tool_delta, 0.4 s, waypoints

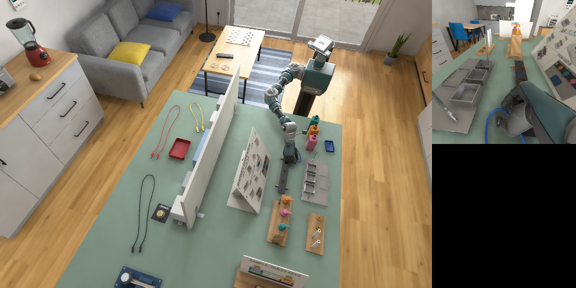R 511 1419 925, 48 84 -27, -49 0 -87, 11, tips 15 28 124, 15 65 125, 6 44 75, -10 40 66, -22 39 60. Base. Camera 2289, -1 80 60, 100 1 0

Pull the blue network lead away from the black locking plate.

R501501499500500500494t500504500i500494500m500500499r500500499l501500500 B500500500
